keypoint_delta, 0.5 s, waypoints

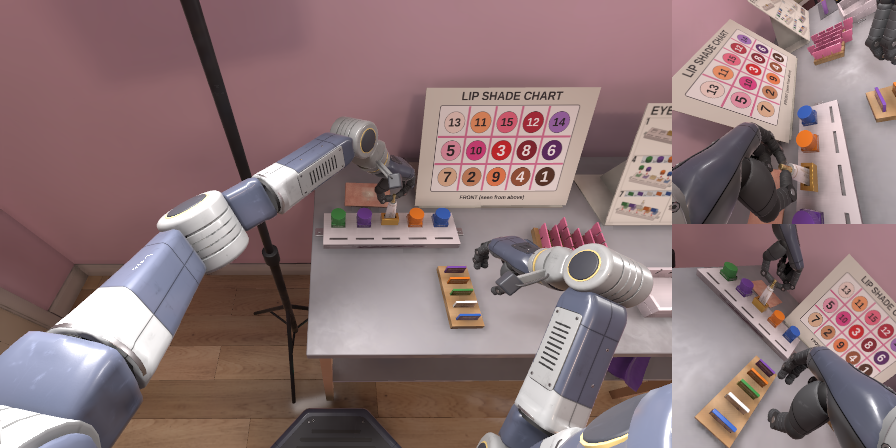R 309 566 295, 0 100 -1, -19 1 98, 43, tips 14 18 124, 23 76 125, 7 76 126, -10 40 66, -21 39 60. L 137 561 501, -1 100 -2, -88 -2 -48, 2, tips 18 -33 106, 19 -57 108, 7 -43 64, -9 -40 58, -22 -40 53. Base. Head 0 53. Camera 662, 0 80 60, 100 0 0

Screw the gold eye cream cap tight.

R499500500502499495500499504t499500500m500500500r500500499l500500500 L498499499510501484490501513t500501500i499495500m499500508r499501504l501501504 B500500500
